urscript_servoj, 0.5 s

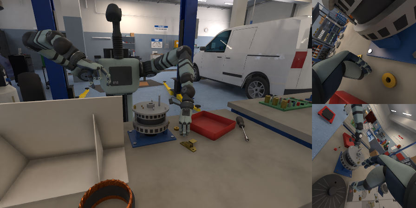R joints 147 48 49 107 25 -35 -72, 483 -124 243, 9 19 -98, 41 89 21, 57, tips 13 5 105, 20 75 106, 5 74 106, -8 34 55. L joints 122 33 28 89 12 -9 -57, 603 217 13, 0 0 -100, -86 50 -1, 0, tips 16 -34 103, 18 -41 104, 3 -48 106, -11 -39 102. Torso joints 620. Base. Camera 1184 -107 384, -90 30 -33, 31 95 1
servoj([2.5696, 0.8412, 0.8488, 1.8669, 0.4386, -0.6040, -1.2549]) # right
rq_move(74) # right
set_thumb([0.013, 0.005, 0.105]) # right
set_index([0.020, 0.075, 0.106]) # right
set_middle([0.005, 0.074, 0.106]) # right
set_ring([-0.008, 0.034, 0.055]) # right
servoj([2.1275, 0.5720, 0.4805, 1.5513, 0.2023, -0.1626, -0.9952]) # left
rq_move(255) # left
set_thumb([0.016, -0.034, 0.103]) # left
set_index([0.018, -0.041, 0.104]) # left
set_middle([0.003, -0.048, 0.106]) # left
set_ring([-0.011, -0.039, 0.102]) # left
set_torso([0.620])
set_base([0.000, 0.000, 0.0000])

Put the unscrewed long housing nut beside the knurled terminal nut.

rq_move(75) # right
servoj([2.1269, 0.5715, 0.4806, 1.5520, 0.2041, -0.1614, -0.9935]) # left
rq_move(176) # left
set_thumb([0.013, -0.021, 0.105]) # left
set_index([0.018, -0.055, 0.105]) # left
set_middle([0.004, -0.061, 0.105]) # left
set_ring([-0.011, -0.054, 0.102]) # left
set_base([0.000, 0.000, 0.0001])
